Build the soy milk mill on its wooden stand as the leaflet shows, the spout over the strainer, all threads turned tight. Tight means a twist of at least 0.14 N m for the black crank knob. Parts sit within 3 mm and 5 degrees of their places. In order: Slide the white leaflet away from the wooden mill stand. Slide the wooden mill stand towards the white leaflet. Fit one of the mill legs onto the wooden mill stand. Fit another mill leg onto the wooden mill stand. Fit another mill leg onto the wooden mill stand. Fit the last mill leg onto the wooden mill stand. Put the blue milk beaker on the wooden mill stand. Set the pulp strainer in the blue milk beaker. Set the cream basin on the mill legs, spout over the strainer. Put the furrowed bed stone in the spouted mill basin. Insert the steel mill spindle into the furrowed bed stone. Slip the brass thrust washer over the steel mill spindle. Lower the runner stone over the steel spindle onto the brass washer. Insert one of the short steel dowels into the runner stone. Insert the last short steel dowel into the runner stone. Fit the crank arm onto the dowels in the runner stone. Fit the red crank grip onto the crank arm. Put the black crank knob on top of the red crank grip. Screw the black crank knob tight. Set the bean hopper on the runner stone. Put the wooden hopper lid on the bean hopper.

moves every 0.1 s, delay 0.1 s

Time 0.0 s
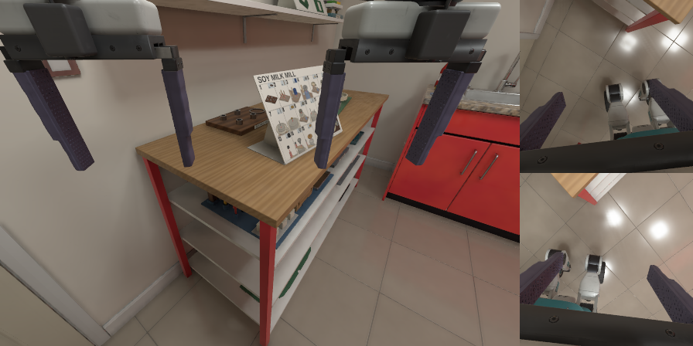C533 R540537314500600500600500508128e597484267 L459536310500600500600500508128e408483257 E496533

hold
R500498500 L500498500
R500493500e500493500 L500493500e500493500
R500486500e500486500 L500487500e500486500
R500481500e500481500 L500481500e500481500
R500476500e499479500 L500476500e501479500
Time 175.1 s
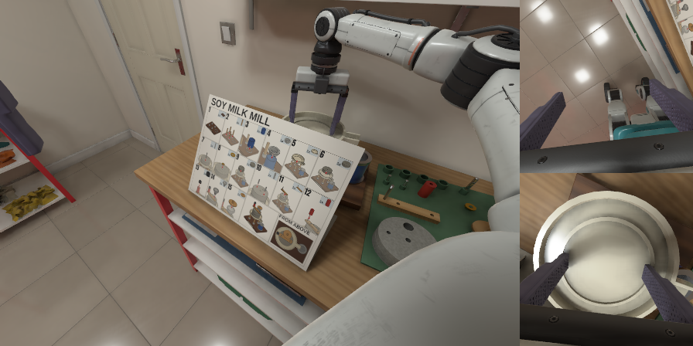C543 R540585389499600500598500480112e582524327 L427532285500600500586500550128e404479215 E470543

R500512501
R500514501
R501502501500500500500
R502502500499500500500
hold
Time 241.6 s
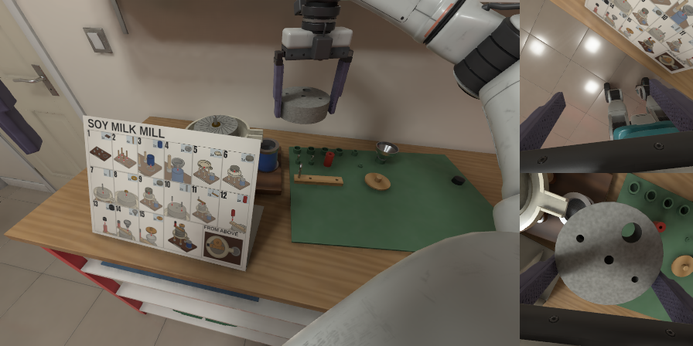C543 R528561370500600500599500515128e583519325 L426532285500600500586500550128e404479214 E470543

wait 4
R499494499
hold
hold
R500494499
hold
hold
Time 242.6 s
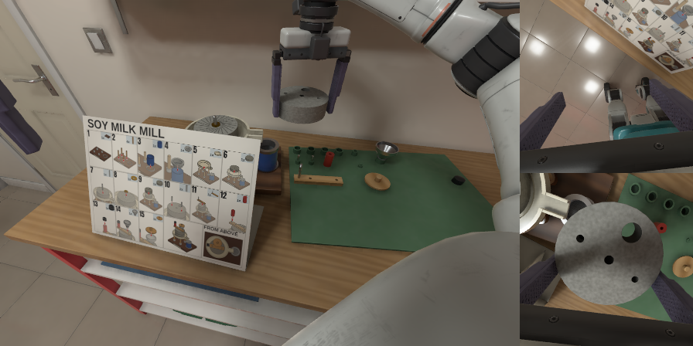C543 R528561370500600500599500515128e583518325 L426532285500600500586500550128e404479214 E470543

B500500504
B500500517
B500500534
R496495499 L498500498 B500500550
B500500560
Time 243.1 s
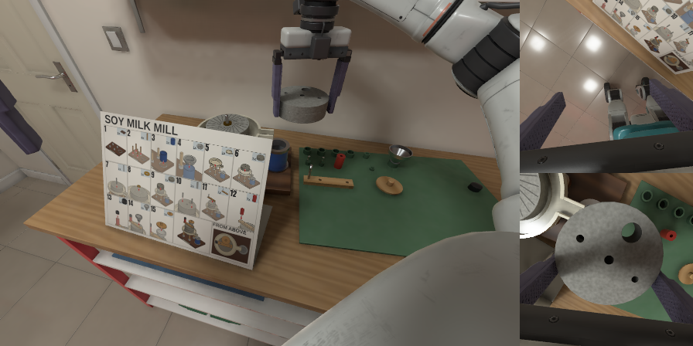C543 R527561370500600500599500515128e582519325 L426532285500600500586500550128e404479214 E470543

B500500564
L500499498 B500500561
B500500553
B500500541
B500500525
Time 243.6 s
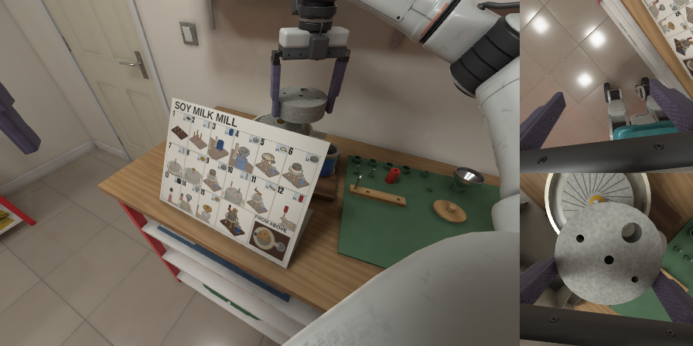C543 R527561370500600500599500515128e584518324 L426532285500600500586500550128e404479216 E470543

R502495499 L501500499
R503495499
hold
hold
hold
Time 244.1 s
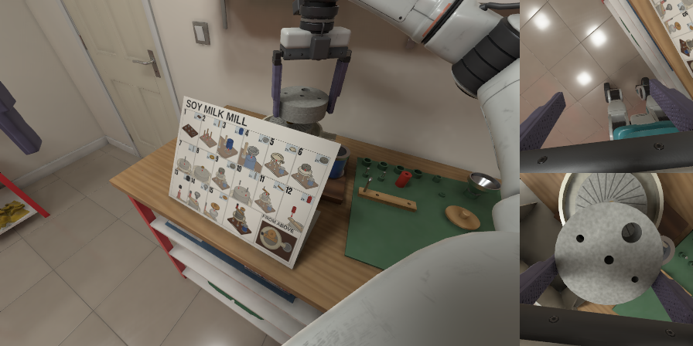C543 R528561370500600500599500515128e583519325 L426532285500600500586500550128e404479214 E470543

hold
hold
R499491506
R497488515
R494495525
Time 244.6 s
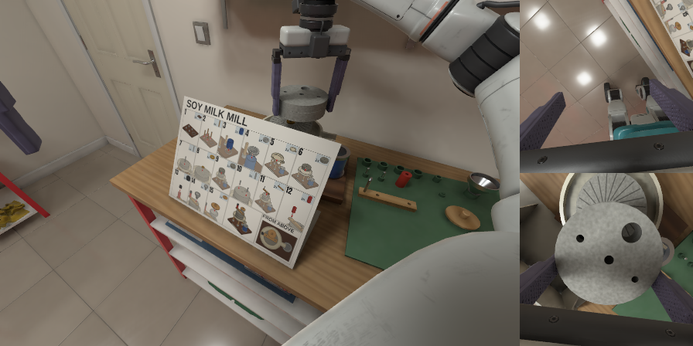C543 R527560372500600500599500515128e581518326 L426532285500600500586500550128e404479214 E470543

R494505530502501500500
R496512525
R498512516
R499505507
hold
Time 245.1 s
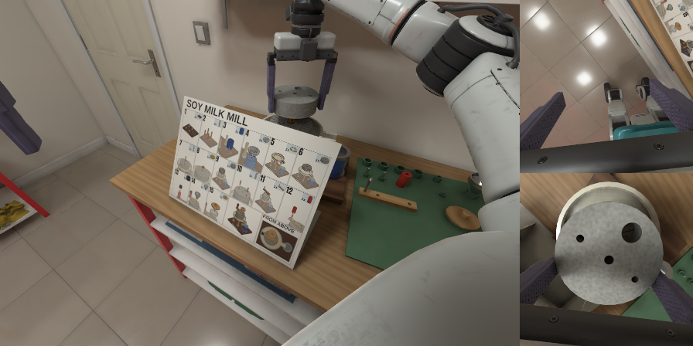C543 R525566384500600500599500514128e572519328 L426532285500600500586500550128e404479214 E470543

R499494499
hold
hold
R500497500
R499499500
R499501499
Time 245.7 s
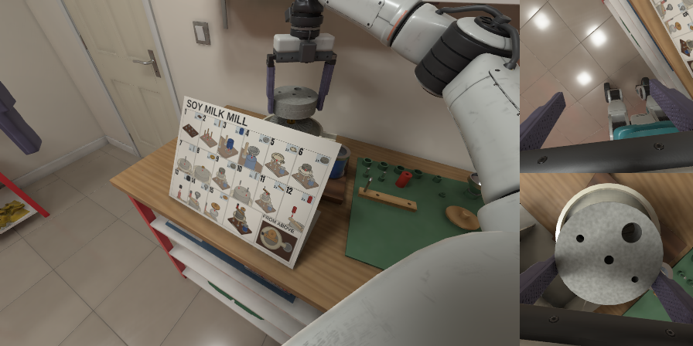C543 R525566385500600500599500514128e571520329 L426532285500600500586500550128e404479214 E470543

R500501499
R500500499
R500500499
R499500499
R500500500501500500500
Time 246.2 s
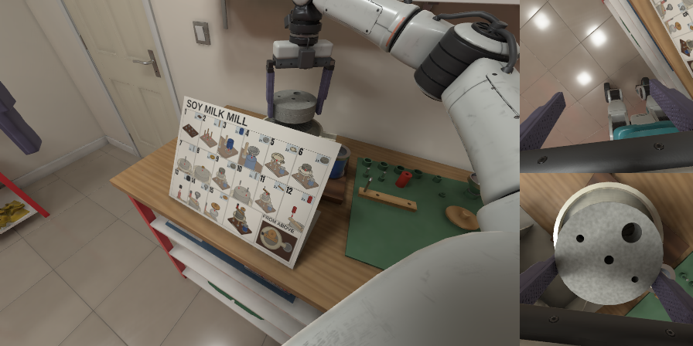C543 R525569385500600500599500514128e572521329 L426532285500600500586500550128e404479214 E470543

R500500500
R500500499
R499500499
R499500499
R500501499
